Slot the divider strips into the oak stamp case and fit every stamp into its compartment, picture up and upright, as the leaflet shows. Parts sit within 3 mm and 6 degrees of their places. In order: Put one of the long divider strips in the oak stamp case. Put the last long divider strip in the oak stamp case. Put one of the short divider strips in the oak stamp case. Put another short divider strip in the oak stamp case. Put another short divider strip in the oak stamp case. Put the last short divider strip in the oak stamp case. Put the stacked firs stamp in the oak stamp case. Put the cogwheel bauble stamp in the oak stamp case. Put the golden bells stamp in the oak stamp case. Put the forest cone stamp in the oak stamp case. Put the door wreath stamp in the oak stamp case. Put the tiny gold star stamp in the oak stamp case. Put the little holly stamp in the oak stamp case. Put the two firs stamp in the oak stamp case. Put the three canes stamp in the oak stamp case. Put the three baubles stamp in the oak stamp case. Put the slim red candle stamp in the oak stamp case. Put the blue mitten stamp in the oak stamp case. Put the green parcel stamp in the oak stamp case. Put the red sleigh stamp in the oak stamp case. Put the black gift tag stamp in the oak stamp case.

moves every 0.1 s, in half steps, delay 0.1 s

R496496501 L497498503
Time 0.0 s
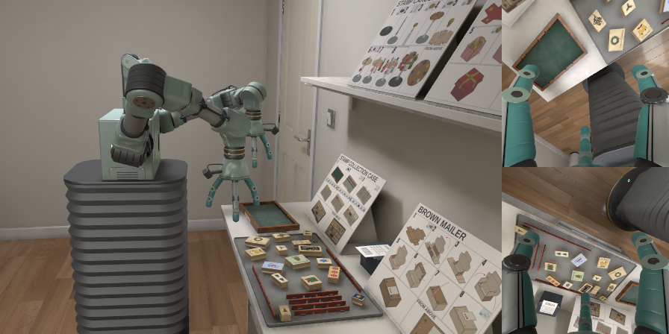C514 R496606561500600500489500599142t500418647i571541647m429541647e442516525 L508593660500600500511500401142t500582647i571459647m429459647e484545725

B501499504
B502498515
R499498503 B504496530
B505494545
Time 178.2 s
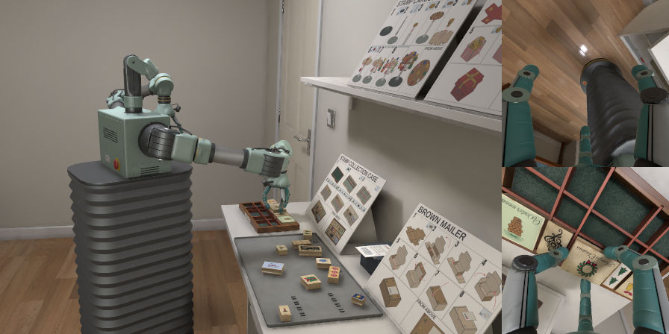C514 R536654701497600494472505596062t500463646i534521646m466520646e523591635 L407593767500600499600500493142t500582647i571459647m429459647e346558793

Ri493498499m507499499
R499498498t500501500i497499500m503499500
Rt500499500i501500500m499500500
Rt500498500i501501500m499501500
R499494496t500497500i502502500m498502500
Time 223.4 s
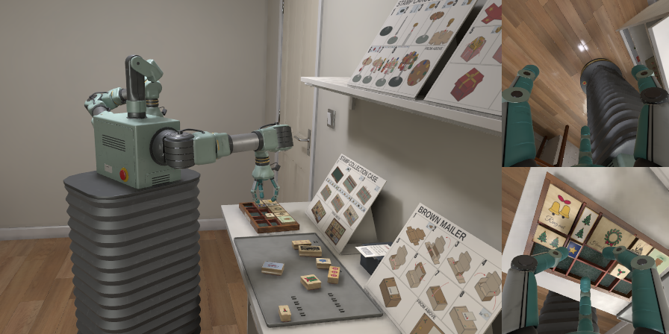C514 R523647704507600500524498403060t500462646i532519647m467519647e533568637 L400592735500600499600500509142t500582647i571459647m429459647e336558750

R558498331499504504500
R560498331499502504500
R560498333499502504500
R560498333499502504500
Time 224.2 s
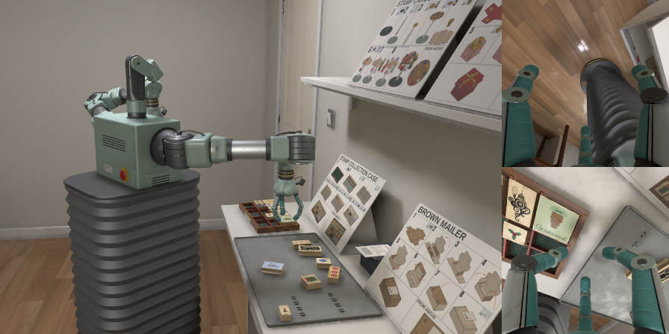C514 R542646651502600501521500402060t500462646i532519647m467519647e543567583 L400592735500600499600500510142t500582647i571459647m429459647e335558750

R551508355499502503500
R541518377
R533526403
R522532434
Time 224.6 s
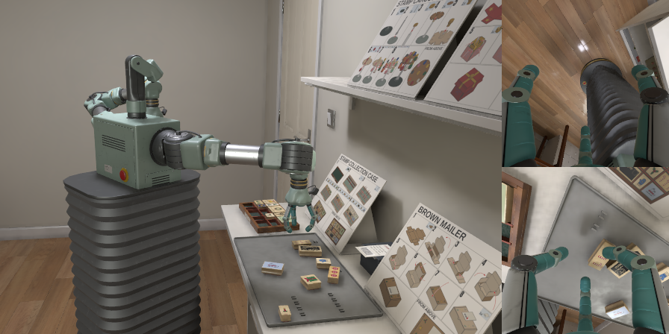C514 R551648627501600501520500402060t500462646i532519647m467519647e538568561 L400592735500600499600500510142t500582647i571459647m429459647e335558750

R514532460498500501500
R506522481
hold
hold
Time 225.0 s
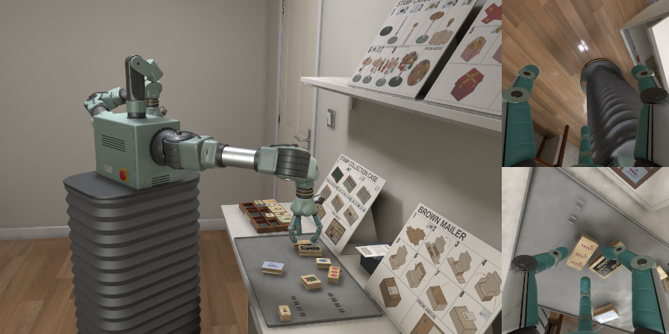C514 R554653619500600500520500402060t500462646i532519647m467519647e536571555 L400592735500600499600500510142t500582647i571459647m429459647e336558750

R497498499
hold
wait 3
R497498503
hold
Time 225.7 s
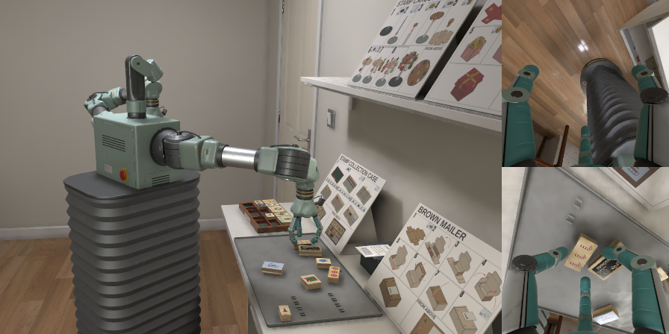C514 R554654619500600500520500402060t500462646i532519647m467519647e536571555 L400592735500600500600500510142t500582647i571459647m429459647e336558750

hold
hold
hold
R498502501
R498506501
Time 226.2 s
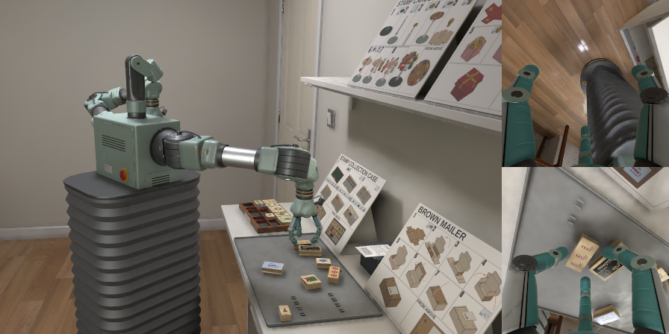C514 R554654619500600500520500402060t500462646i532519647m467519647e536571555 L400592735500600499600500510142t500582647i571459647m429459647e336558750

R498512501
R498516501
R498516501
R497516499
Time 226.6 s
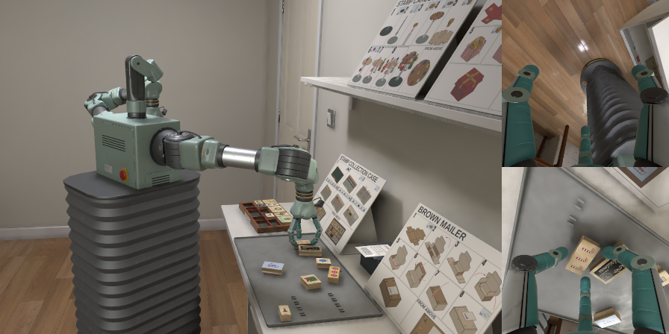C514 R554656619500600500520500402060t500462646i532519647m467519647e536571556 L400592735500600499600500510142t500582647i571459647m429459647e336558750

hold
hold
hold
hold
Rt500504500i497498500m504498500
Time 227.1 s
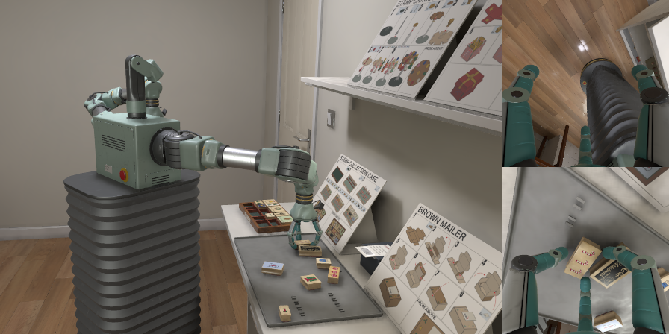C514 R554658619500600500520500402060t500462646i532519647m467519647e536572556 L400592735500600500600500510142t500582647i571459647m429459647e336558750

Ri496497500
Rt500504500m504498500
Rt500504500i496498500m504497500
Rt500504500i496498500m504497500
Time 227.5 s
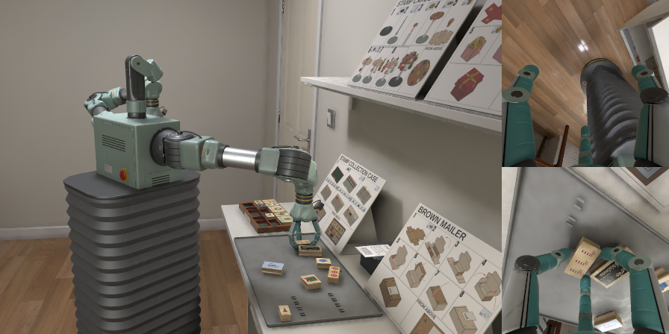C514 R554658619500600500520500402051t500467646i529517647m471517647e536572556 L400592735500600499600500510142t500582647i571459647m429459647e336558750

Rt500504500i496498500m504497500
Rt500504500i496497500m504498500
Rt500499500i496497500m499500500
Ri496497500m499500500
Rt500501500i499499500m501499500
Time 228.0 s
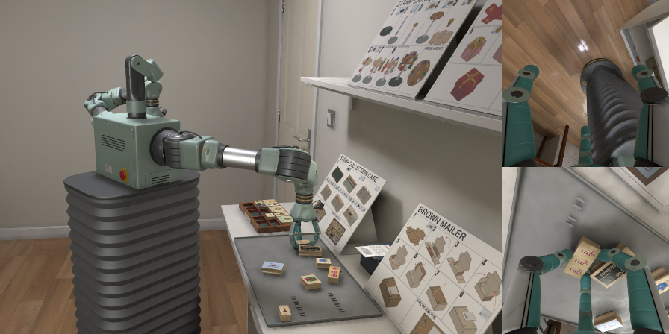C514 R554658619500600500520500402044t500469647i525515647m474515647e536572556 L400592735500600499600500510142t500582647i571459647m429459647e336558750

Rt500507498i497497498m506496498
Rt500509498i495496497m509495497
R498496501m507495498
R498484501t500507498m504496498
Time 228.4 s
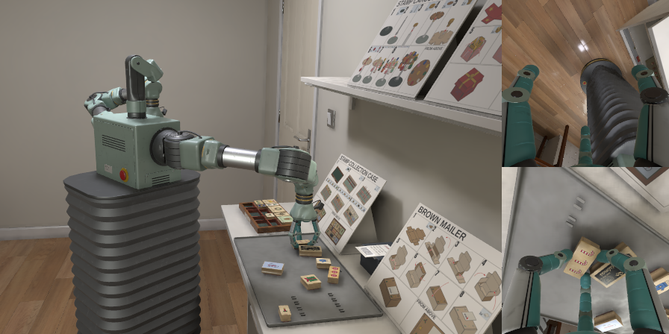C514 R554658619500600500520500402040t500470646i522514646m477514646e536572556 L400592735500600499600500510142t500582647i571459647m429459647e336558750

R498466501t500506498i497495499m501496499
R495438510i498495499m501495499e499476503
R487418525500496500500e504466511
R476416554500472500500
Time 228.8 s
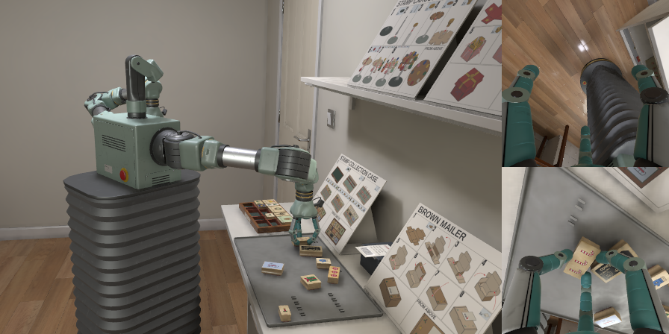C514 R554654620500600500520500402038t500470647i521514646m479514646e536571556 L400592735500600499600500510142t500582647i571459647m429459647e336558750

R464424582500446500500i496496498m504496498
R458448596500422500500
R458468596500410500500
R460486589500406500500
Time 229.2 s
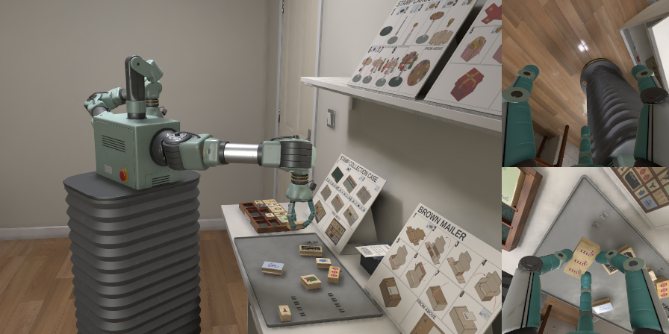C514 R550642630501600500541500409037t500470647i520514645m479514645e539565563 L400592735500600500600500510142t500582647i571459647m429459647e336558750

R462494582499404498500
R465498579499404498500
R464498577499404498500
R465498579500404500500
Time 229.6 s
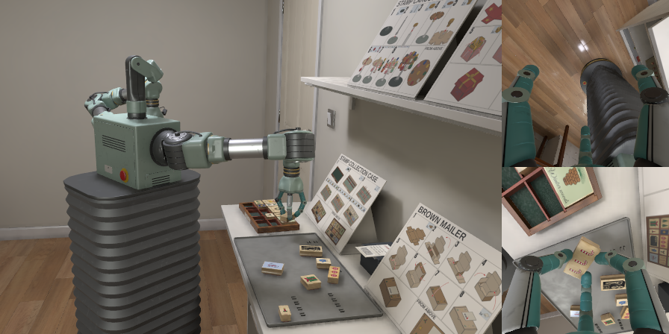C514 R544641644501600500581499441037t500470647i519513645m479514645e542562577 L400592735500600499600500509142t500582647i571459647m429459647e336558750

R466500581500406500500
R466504581500410500500
R465508579500418500500
R468518574502430499500
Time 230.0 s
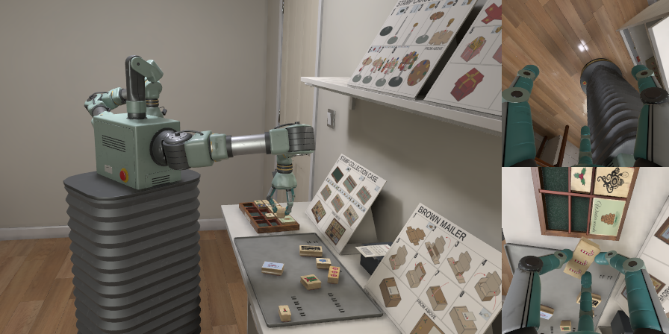C514 R538641657501600500599499489037t500470647i519513645m479514645e543560590 L400592735500600500600500510142t500582647i571459647m429459647e336558750

R471524566502446499500
R478530547502464499500
R486530528500480500500i499496499m502495499
R494524513
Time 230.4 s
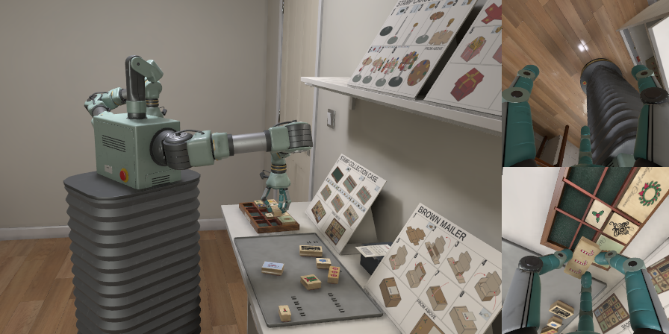C514 R534645669501600501597499523037t500470647i519513645m479514645e543561603 L400593735500600499600500510142t500582647i571459647m429459647e336558750

R497518503500496500500
R497512499
hold
R499504498
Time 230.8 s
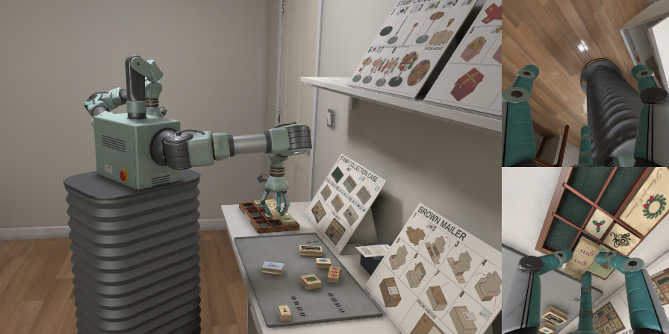C514 R533648671501600500596499527037t500470647i519513645m479514645e543563605 L400592735500600499600500510142t500582647i571459647m429459647e335558750

hold
hold
hold
hold
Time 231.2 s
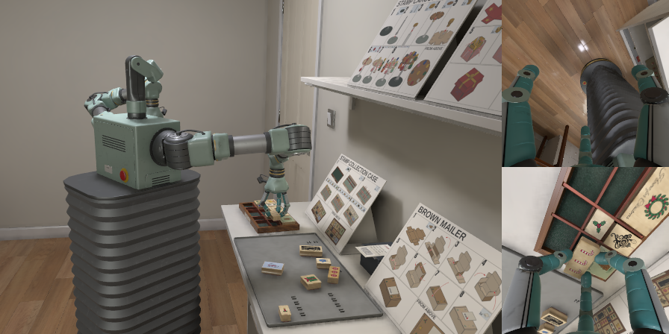C514 R533649671501600501596499527037t500470647i519513645m479514645e543564605 L400592735500600499600500510142t500582647i571459647m429459647e335558750

hold
hold
R501498496
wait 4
R497498497499500496500i500496500m502494499
R495500497496502489500
R495504497494502483500e494486532
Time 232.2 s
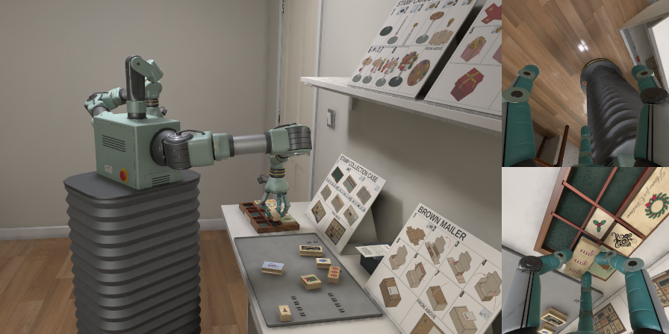C514 R533649670501600501596499527037t500470647i519513645m479514645e543564605 L400592735500600499600500510142t500582647i571459647m429459647e335558750

R493506498494502481500
R495508497495502485500
R497508497
R499508496
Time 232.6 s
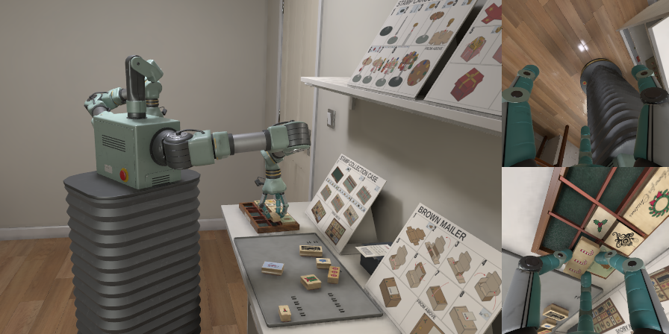C514 R533650670511599497596490526037t500469647i520513645m479513646e542562610 L400592735500600499600500510142t500582647i571459647m429459647e335558750

R499508496
R499508498
R499506498
R499506498
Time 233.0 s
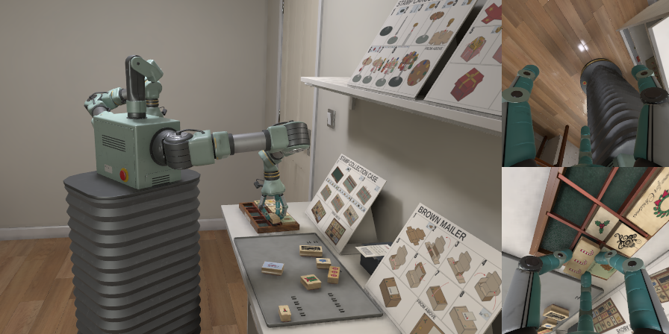C514 R533652670512599497596489526037t500469647i520513645m479513646e542562611 L400592735500600499600500510142t500582647i571459647m429459647e335558750

R499506498
R499506498
R497504499
hold
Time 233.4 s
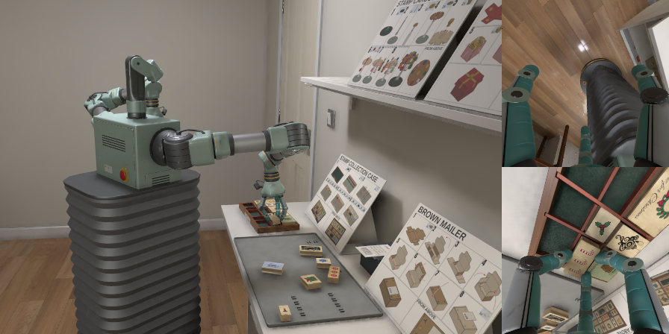C514 R533654670512599496596489526037t500469647i520513645m479513646e542563611 L400592735500600499600500510142t500582647i571459647m429459647e335558750

hold
R497498499
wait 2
Rt500504499i500498500m501497499
R499500498t500501500i500500501m501500500
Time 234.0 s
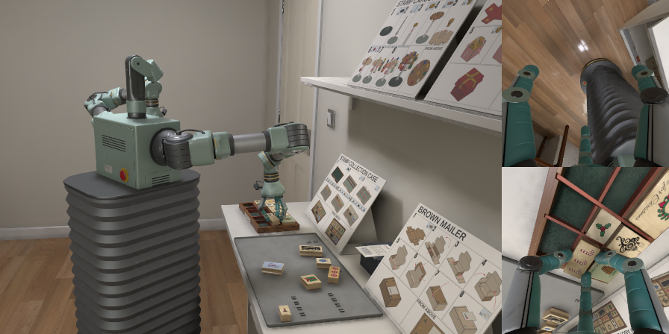C514 R532654670512599497596489526037t500469647i519513645m479513646e542563611 L400592735500600499600500510142t500582647i571459647m429459647e335558750

Rt500499500i501501500m499501500
R499498498t500497500i503502500m497501500
R499494498t500496500i505502500m496502500
R499490498t500492500i512506501m490504501
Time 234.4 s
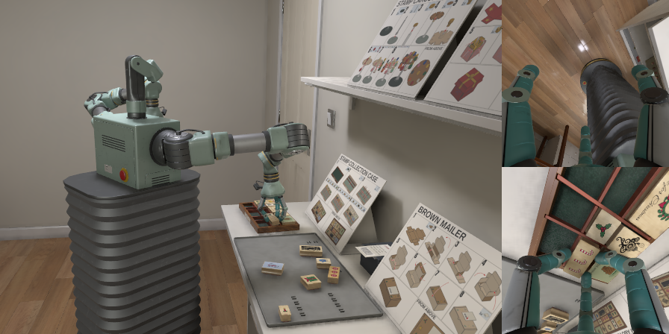C514 R532654670512599497596489526041t500466647i520514645m478514646e542564611 L400592735500600499600500510142t500582647i571459647m429459647e335558750

Rt500495500i514506501m491504501
Rt500498500i509504501m493503501
Rm496502500
hold
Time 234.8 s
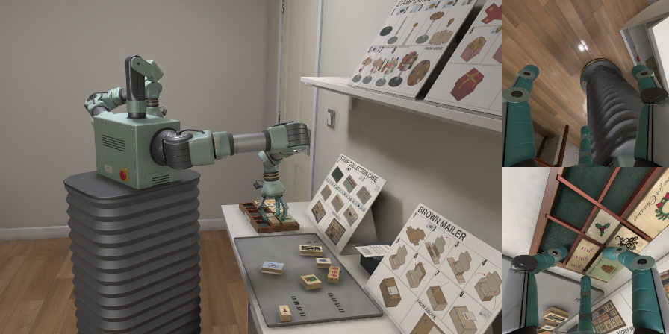C514 R532653670512599497596489526060t500461647i533520647m468519647e542563611 L400592735500600499600500510142t500582647i571459647m429459647e335558750

hold
R503486491500502500500t500506499i496497500m504497500
R507474477500504500500
R518462448502508499500t500506500i496497500m504497500
R529460415502516499500t500502500
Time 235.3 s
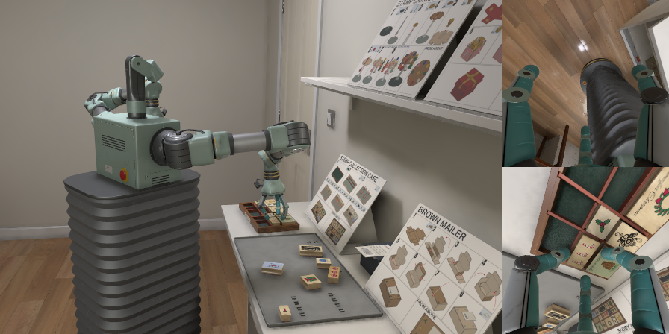C514 R533651669512599496596489525052t500466646i530517647m471517647e542562610 L400593735500600499600500510142t500582647i571459647m429459647e335558750

R543470381504524501500t500505499i494496498m506496498
R553480354505532503500t500502499i498499499m502499499
R558492338505540503500t500500501i500500501m500500501
R559496333505546503500t500498501i502501501m498501501e480530319
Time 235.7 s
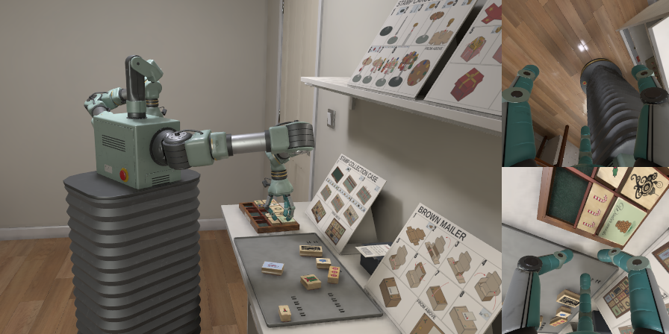C514 R540647651511599497599489512043t500470646i526515645m475514646e543559592 L400592735501600499600500510142t500582647i571459647m429459647e335558750

R559498333503552503500e467538323
R560498333504554505500e453540326
R560498331504556505500
R560498331506556504500
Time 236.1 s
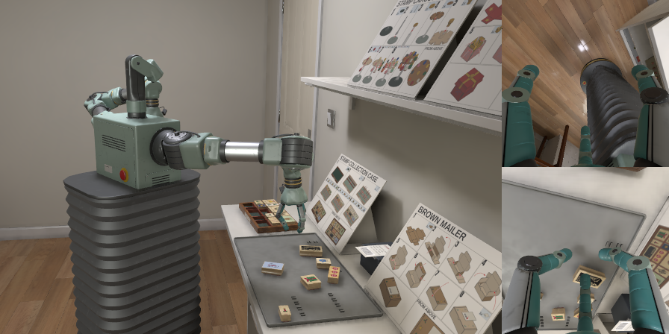C514 R549646624508600497598491484047t500468647i528516646m473515647e539564563 L400592735500600499600500510142t500582647i571459647m429459647e335558750

R560498331504556505500
R560498331504554505500
R560498333504552505500
R559498333504548505500e430538416
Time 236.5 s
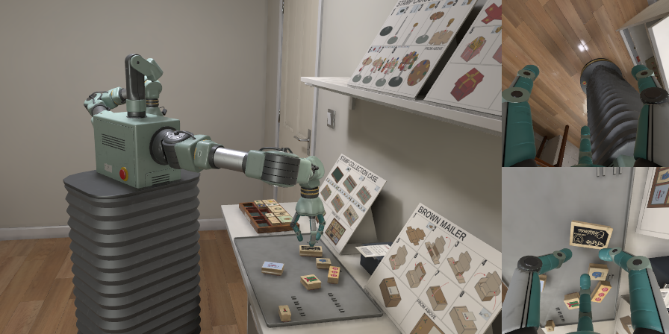C514 R559646598505600498589495455047t500468647i528516646m473515647e527570540 L400592735500600499600500510142t500582647i571459647m429459647e335557750

R555502343504542505500e441534435
R550508353502536506500
R541516377501528504500
R534524400501520502500
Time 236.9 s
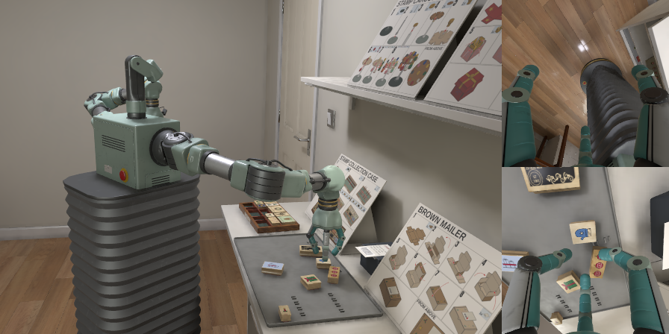C514 R568647573501600500577500436047t500468647i528516646m473515647e516576527 L400592735500600500600500510142t500582647i571459647m429459647e336558750

R522530434
R511532458500506500500
R504522482
hold
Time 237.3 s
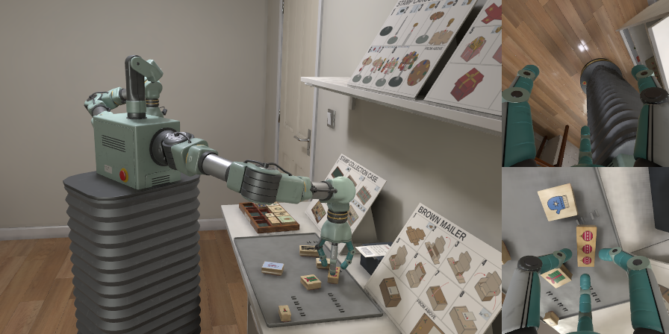C514 R572652562500600501572501431047t500468647i528516646m473515647e514577525 L400592735500600500600500510142t500582647i571459647m429459647e336558750

hold
R497498499
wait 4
R497496503
hold
